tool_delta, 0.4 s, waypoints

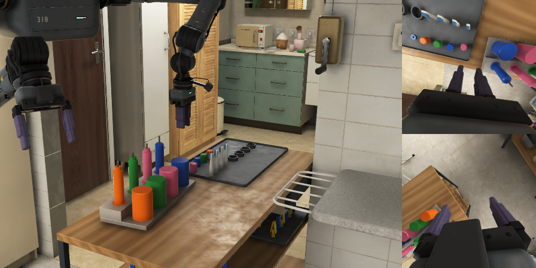R -338 325 1016, 25 89 -37, -80 -3 -60, 94. L -57 434 1557, 0 100 0, -42 0 -91, 28. Camera 619, 0 29 96, 100 -1 0

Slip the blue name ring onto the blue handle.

R500500500500500500500 L515358561500501503500
